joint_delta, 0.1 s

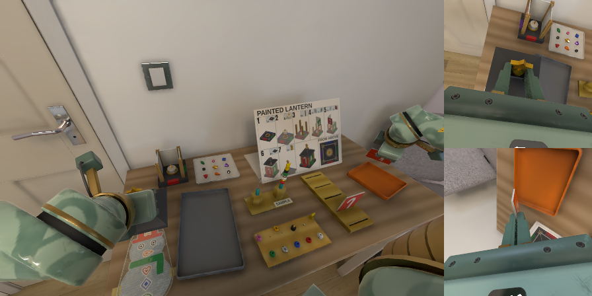R joints 107 119 -99 101 -152 82 -47, 257 -768 143, 11 -60 -79, -20 77 -61, 1. L joints 121 17 -107 130 79 -92 134, 461 -4 198, 67 -20 -71, -29 -96 0, 24. Torso joints 251. Base. Head -32 38. Camera 177 -46 518, 67 -42 -62, -53 -85 0

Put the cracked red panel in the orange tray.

R519509450442498419538499 L501500501500501500500476 B500500500
